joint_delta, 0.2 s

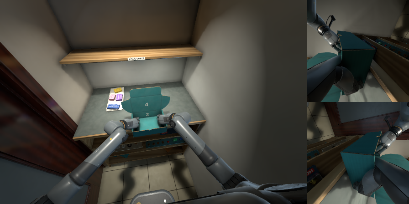R joints 5 23 -23 101 40 -47 -88, 589 -146 876, 73 -9 -68, 0 99 -13, 4, tips 16 37 122, 24 58 124, 6 57 123, -13 57 120. L joints 11 29 -39 101 29 -37 -63, 581 82 877, 71 8 -69, -4 100 7, 8, tips 18 -35 123, 25 -59 124, 6 -59 124, -14 -63 121. Torso joints 766. Base. Camera 126 -9 1524, 71 -9 -70, -13 -99 0

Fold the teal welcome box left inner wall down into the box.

R505501498490506498497496t504521492i499488496m500496499r500499500 L495493497490484515496492t500492498i500503499m500501500r500500500 T499 B500500500
